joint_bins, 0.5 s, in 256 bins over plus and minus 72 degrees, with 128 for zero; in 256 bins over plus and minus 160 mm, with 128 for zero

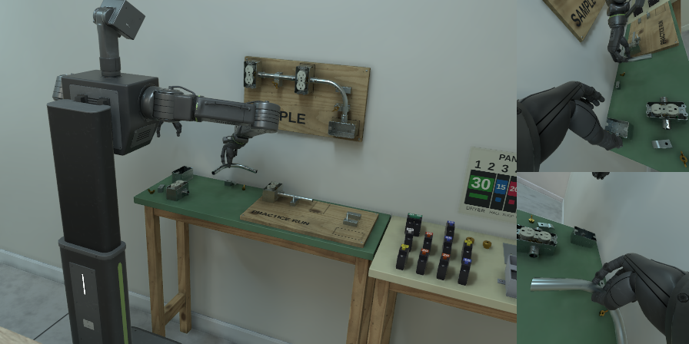R joints 79 68 -105 111 92 -33 -16, 454 -222 1019, -7 6 -100, 61 79 0, 9, tips 13 25 104, 24 45 104, 1 47 104, -8 33 49, -17 32 46. L joints 64 43 -72 130 56 -69 35, 413 34 1119, -3 -3 -100, -65 76 0, 68, tips 13 1 104, 18 -79 105, 3 -80 105, -10 -80 102, -23 -80 90. Torso joints 883. Base. Camera -1200 -1085 1717, 85 37 -36, 41 -91 3

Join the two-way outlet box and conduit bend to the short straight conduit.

128 128 128 128 128 128 127 0 128 128 128 128 128 128 128 128 128 128 128 128 128 128 128 123 117 112 127 103 133 108 213 128 128 128 128 128 128 128 128 128 128 128 128 128 128 128 128 128 128 128
